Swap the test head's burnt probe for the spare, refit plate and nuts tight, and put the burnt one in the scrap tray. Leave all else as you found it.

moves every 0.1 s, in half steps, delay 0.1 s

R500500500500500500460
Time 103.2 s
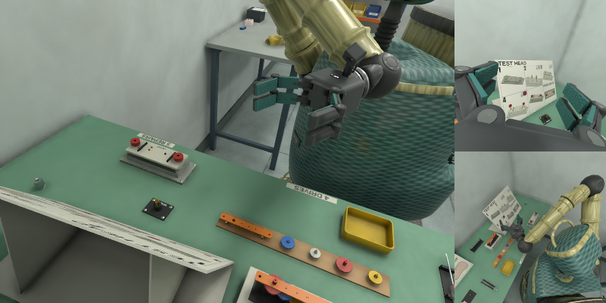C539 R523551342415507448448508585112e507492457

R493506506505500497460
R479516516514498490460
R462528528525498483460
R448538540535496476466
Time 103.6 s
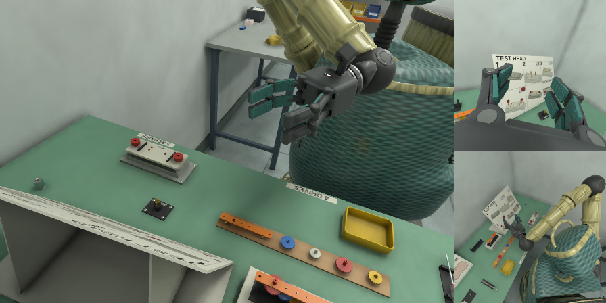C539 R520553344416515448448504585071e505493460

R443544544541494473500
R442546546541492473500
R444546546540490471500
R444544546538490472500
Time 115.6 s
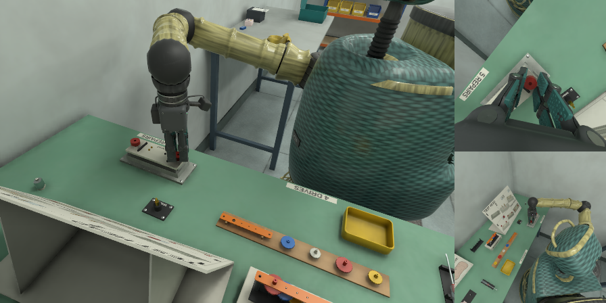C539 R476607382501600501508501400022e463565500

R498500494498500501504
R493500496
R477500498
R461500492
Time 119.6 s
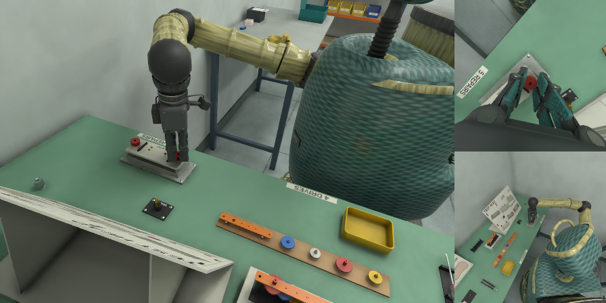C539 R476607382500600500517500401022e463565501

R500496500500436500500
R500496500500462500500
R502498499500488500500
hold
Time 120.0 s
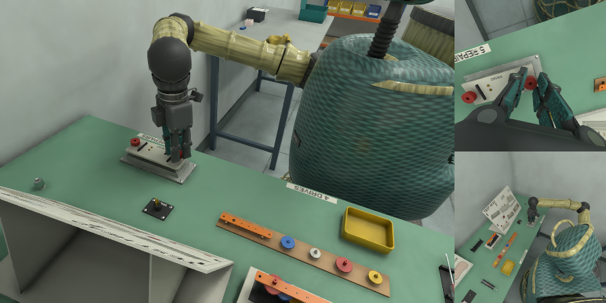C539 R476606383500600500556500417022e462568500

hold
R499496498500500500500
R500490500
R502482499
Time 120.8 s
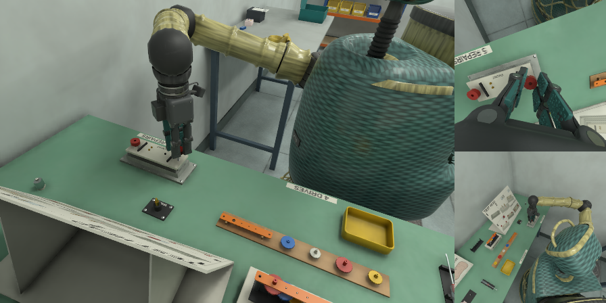C539 R477603382500600500548500412022e464561500

R553500474500580500500
R553512474500580500500
R547532475499570498500
R529550484498544499500
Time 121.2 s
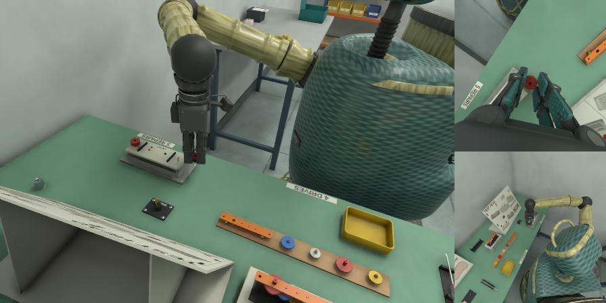C539 R489604376499600501493501400022e466551493

R509560496e490530494
R501550502
R499534502
R500518500500500500500
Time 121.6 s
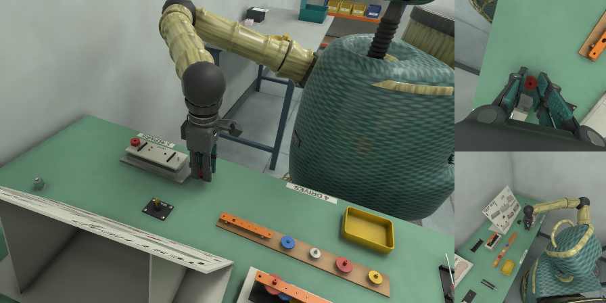C539 R492615374500600500473500404022e465555490

R502512499
R500510500
R500508500
hold
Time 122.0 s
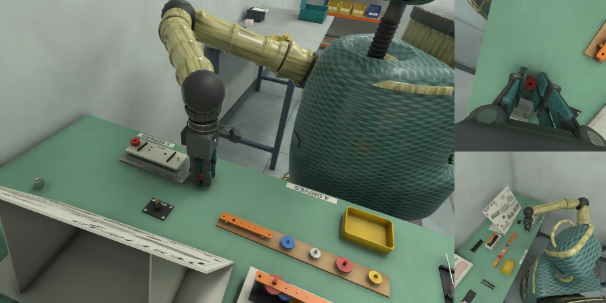C539 R492619374500600500473500404022e464556490

hold
R500502500500500500514
hold
hold
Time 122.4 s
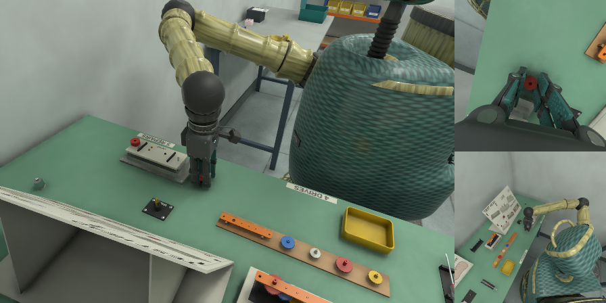C539 R492619374500600500473500404032e464556490

hold
R502494499
R500486500
R500474500
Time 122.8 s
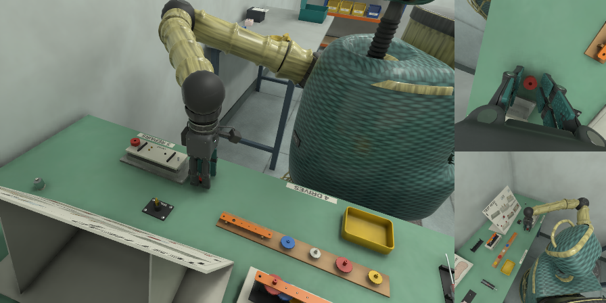C539 R492618374500600500473500404036e464556490

R500460500
R500444500500502500500
R494426502500506500500e511468503
R477428508500524500506
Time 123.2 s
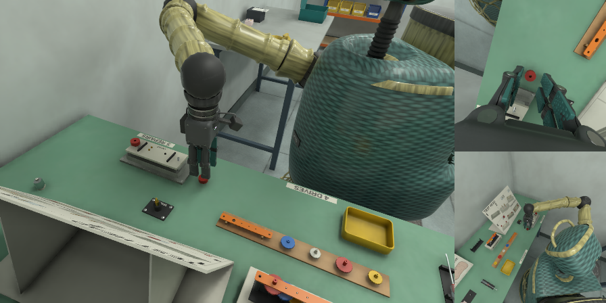C539 R492608374500600500472500404036e466551491

R444456523500556500500
R416484536502582499500
R407496541501592498500
R407500539500594500500
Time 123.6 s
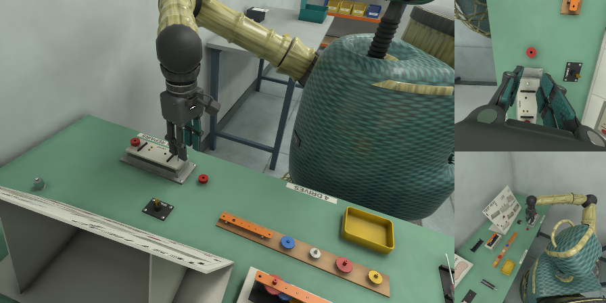C539 R478600380500600500431500427037e469544498

R407500539501594502500e512488540
R407498539501592502500
R405500539500592500500
R414500537501588502500
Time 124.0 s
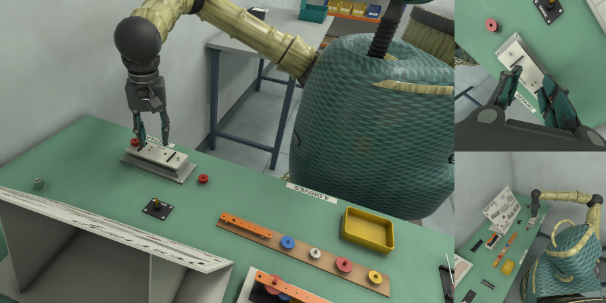C539 R457600389501600500400501491042e472541507

R431502530501574502500
R454508520501552502500
R477512508501524502500
R496510501
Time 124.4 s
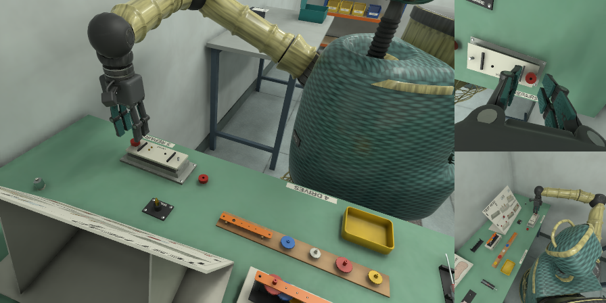C539 R444601395501600500408501539042e474539511

R502506499
hold
hold
R499500498500500500500
hold
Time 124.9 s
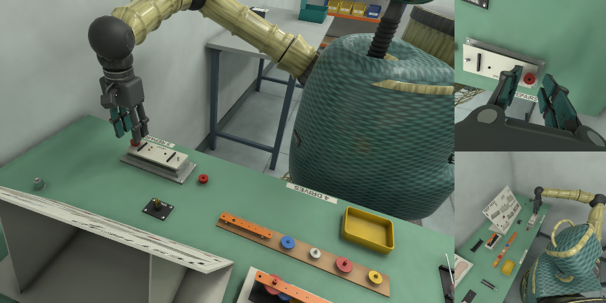C539 R444602395500600500408500540042e474539511

R502500499
hold
hold
R500510500
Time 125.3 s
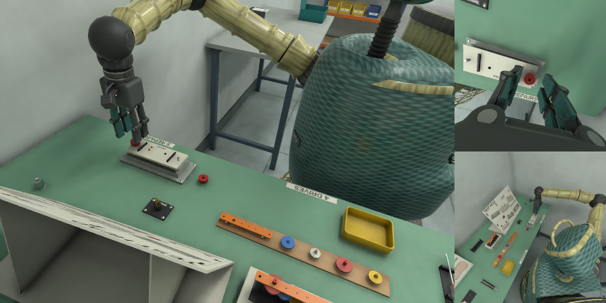C539 R444602395500600500408500540042e474539511

R502520501
R502522501e495516503
R502518499
R499516498
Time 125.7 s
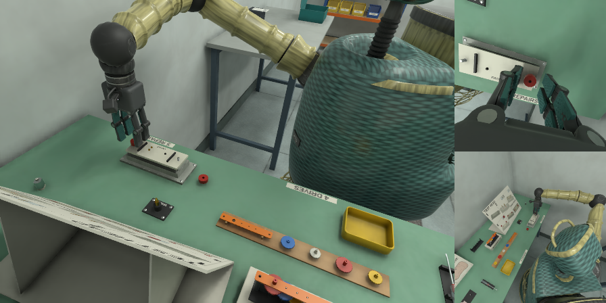C539 R444606396500600500408500540042e473541511

R499512498
R500508500
hold
hold
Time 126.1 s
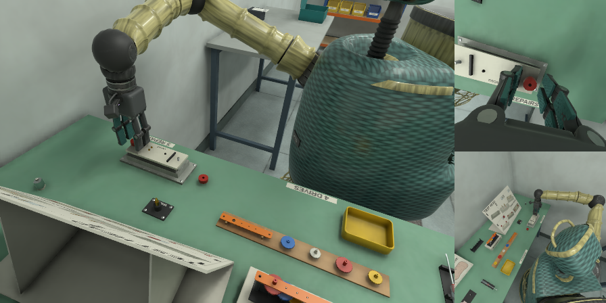C539 R444608395500600500408500540042e473542511

R502500499500500500460
R500500500500500500460
R500500500500500500462
hold
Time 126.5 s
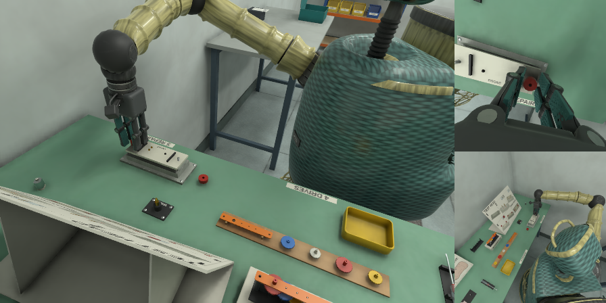C539 R444609396500600500408500540024e473542511

hold
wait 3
R502500499500458500500
R502498499500416500500
R500498500500402500500
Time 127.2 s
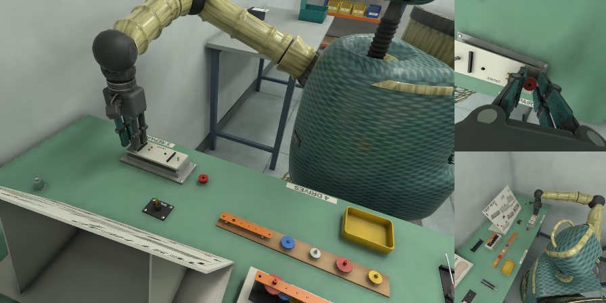C539 R444609395500600500404500528023e472544512

R500498500500400500500e488532503
R498498499500400500500
R498498499500400500500
R498498499500400500500e490532503
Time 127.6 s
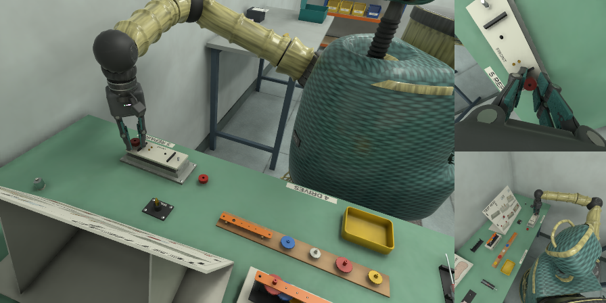C539 R445609396500600500412500453023e470550512

R496498499500406500510
R495498497500444500504
R493500498500482500500
R476500504
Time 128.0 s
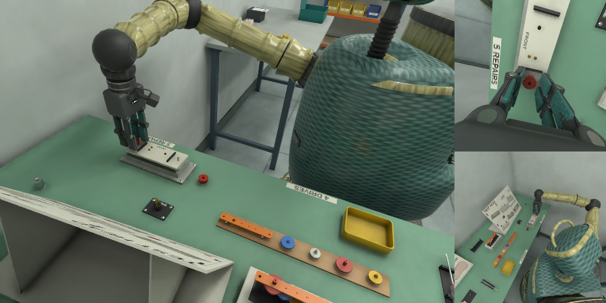C539 R444608396500600500456500410028e469555512

R459500511
R468500512499500502500
R498500507
R544500487
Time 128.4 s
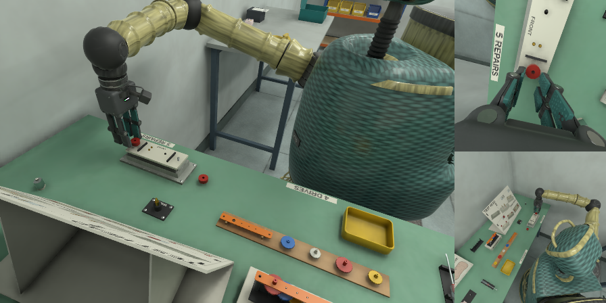C539 R439608398501600500457501410028e469556514

R574500468
R554498467
R509498479
R454498508e496512501
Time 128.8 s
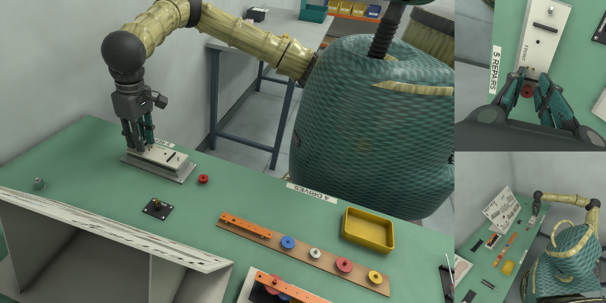C539 R450608393499600500457500410028e469553511

R420498527e498520515
R439500528
R485500514
R542500487
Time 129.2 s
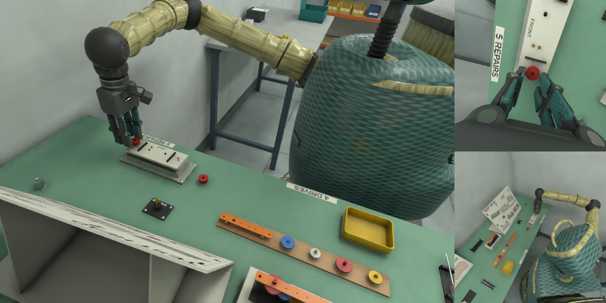C539 R439608398501600500457501410027e469556513

R574496468
R552498468
R507498480
R453500508
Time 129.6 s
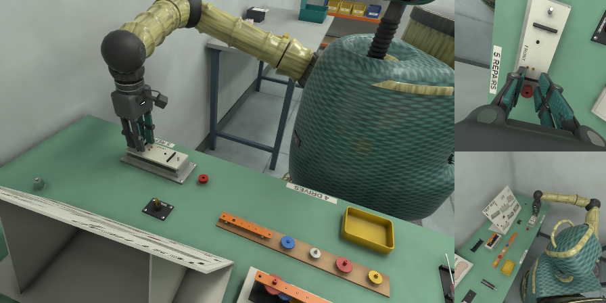C539 R450608393499600500457500410028e469554511

R420500527
R439500528
R485500514
R540500488e501500502
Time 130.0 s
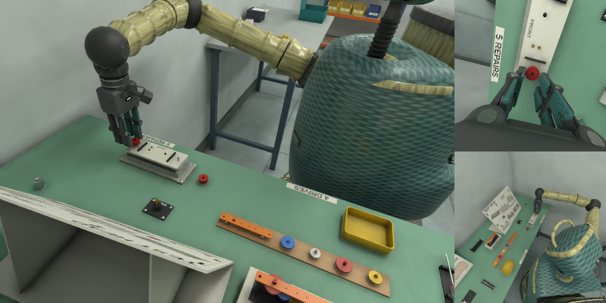C539 R439608398501600500457501410028e469555513

R574500468e496496486
R552500468
R505498480
R453500508
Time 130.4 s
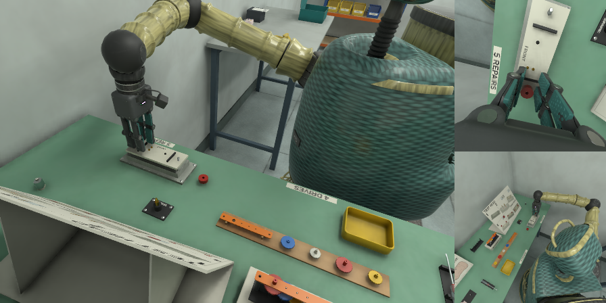C539 R450608393499600500457500410028e468554511

R420500527
R439500528
R483500515
R540500488
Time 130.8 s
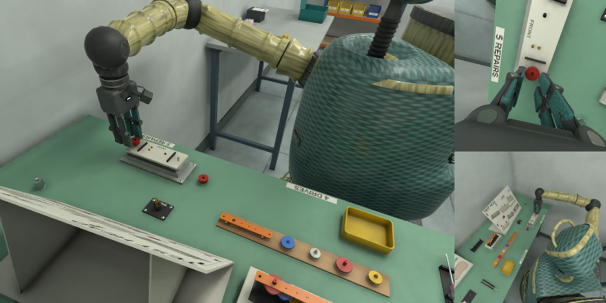C539 R439608398501600501457501410028e469555513

R574498468
R552498468
R505498480
R453500508e496514501
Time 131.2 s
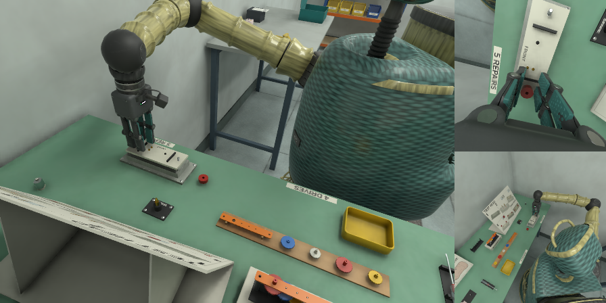C539 R450608393499600500457500410028e469553511

R418500527e498522517
R439500528
R485500514
R540500488
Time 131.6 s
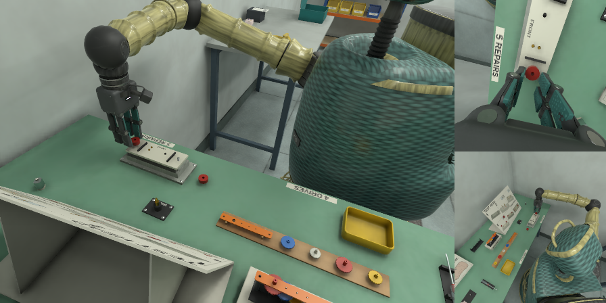C539 R439608398501600500457501410028e469556513

R572498469
R552498468
R505500480
R453500508
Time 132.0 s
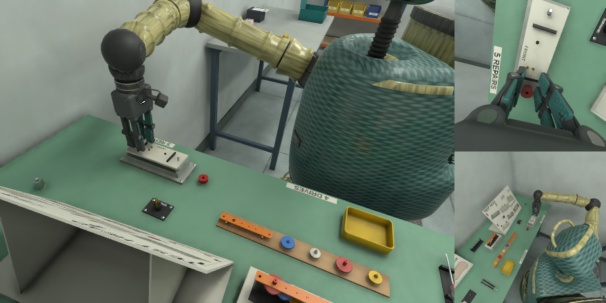C539 R450607393499600500457500410028e469553511

R418500527
R439502528
R484502517
R540500488e501502502
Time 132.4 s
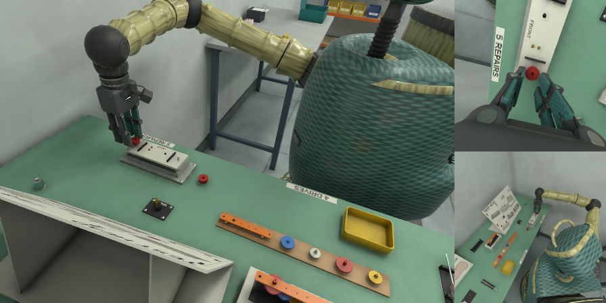C539 R439607398501600500457501410028e469555513

R572498469
R555500471
R512500484
R476500504
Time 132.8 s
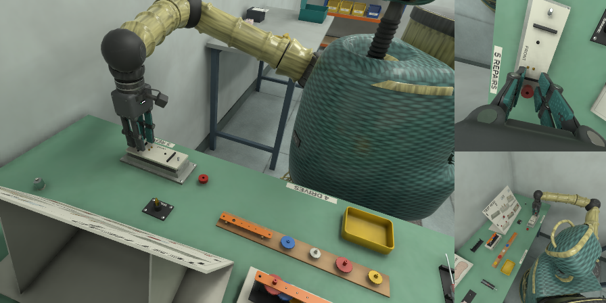C539 R450607393499600500457500410027e469554512

R458500515
R468500512
R486500504
hold
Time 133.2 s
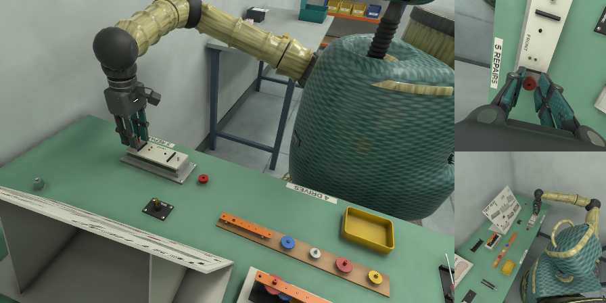C539 R445607396500600500457500410027e469554512

hold
R498500499500500500473
hold
hold
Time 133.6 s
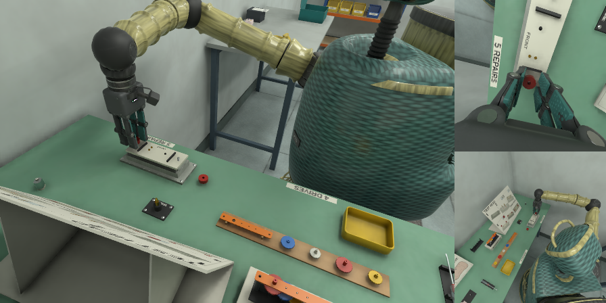C539 R444607396500600500457500410026e469555512

hold
R497500497498496501500
R497498497498472501500
R497496497498444501500
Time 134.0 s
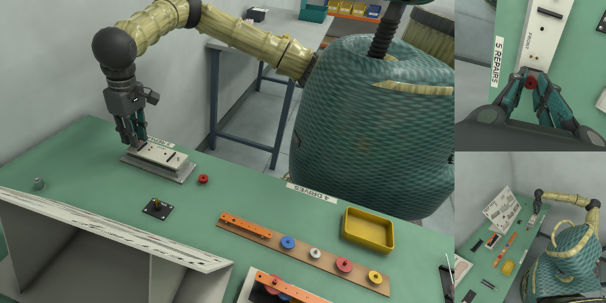C539 R444607396501600500458501409022e469555513

R497494495498434501500
R498492494498436501500
R498492494498460501500e496512499
hold
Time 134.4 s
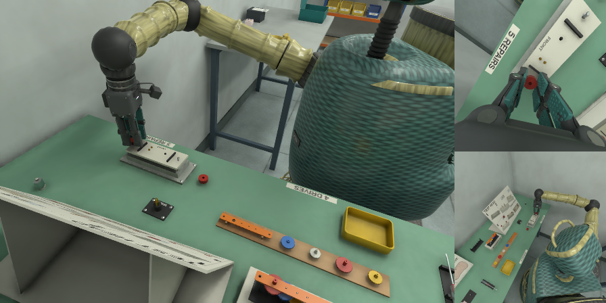C539 R444607396501600501501501400022e468557513

hold
hold
R497496497
R497500495498500501510
R497500495498500501505
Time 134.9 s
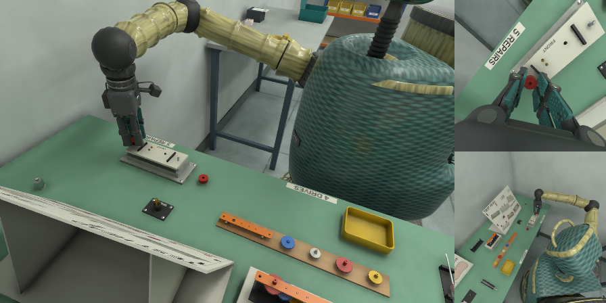C539 R444607396501600501508501400022e468558513

hold
R499500498
R497500497
R478500493
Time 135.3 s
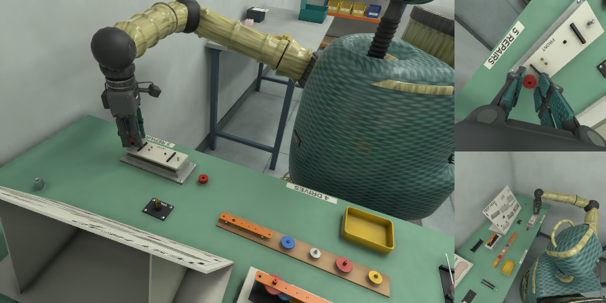C539 R444607396501600500508500400028e467559512

R461500492
R468500498
R496500509
R545500515
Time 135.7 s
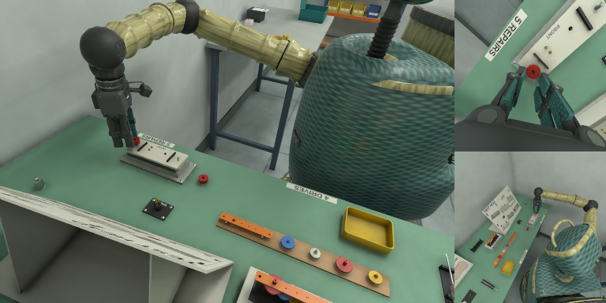C539 R438607395501600500508500400027e467559511

R581498510
R562500500
R516500490e496506493
R455502485
